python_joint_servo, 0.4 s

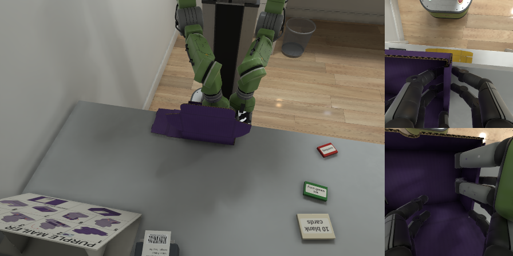R joints -23 16 33 51 155 109 76, 570 54 870, 9 23 -97, -5 97 23, 84, tips 19 -48 147, 18 52 146, -18 48 147, -18 -48 147. L joints -10 -6 41 67 45 -120 -37, 507 108 834, 8 -8 -99, -4 100 -8, 7, tips 18 11 145, 18 -11 145, -18 -12 145, -18 10 144. Torso joints 755. Base. Camera 1117 85 1643, -55 -14 -82, -20 98 -3
right.servo_j([-0.394, 0.286, 0.573, 0.883, 2.708, 1.901, 1.332])
right.gripper.move(0.084)
right.move_thumb(0.019, -0.048, 0.147)
right.move_index(0.018, 0.052, 0.146)
right.move_middle(-0.018, 0.048, 0.147)
right.move_ring(-0.018, -0.048, 0.147)
left.servo_j([-0.168, -0.110, 0.721, 1.168, 0.777, -2.086, -0.639])
left.gripper.move(0.007)
left.move_thumb(0.018, 0.011, 0.145)
left.move_index(0.018, -0.011, 0.145)
left.move_middle(-0.018, -0.012, 0.145)
left.move_ring(-0.018, 0.010, 0.144)
torso.move(0.755)
base.move(0.000, 0.000, 0.000)

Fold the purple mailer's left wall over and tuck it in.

right.servo_j([-0.404, 0.290, 0.558, 0.869, 2.683, 1.882, 1.343])
right.gripper.move(0.069)
right.move_index(0.018, 0.030, 0.147)
left.servo_j([-0.165, -0.106, 0.719, 1.164, 0.777, -2.087, -0.640])
left.move_thumb(0.018, 0.012, 0.145)
left.move_index(0.018, -0.010, 0.144)
left.move_middle(-0.018, -0.010, 0.144)
left.move_ring(-0.018, 0.011, 0.144)
